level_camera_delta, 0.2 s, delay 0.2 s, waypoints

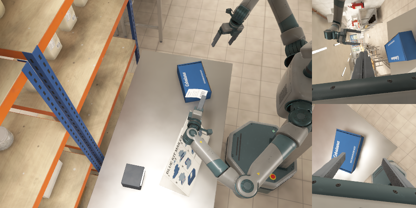R 351 1305 1214, -25 97 6, 93 22 29, 112. L 200 1293 806, 34 12 93, -4 99 -12, 0. Base. Camera 1626, -4 86 51, 100 5 0

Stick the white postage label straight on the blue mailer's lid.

R499499499500500500500 L499500498500500500500 B497487498
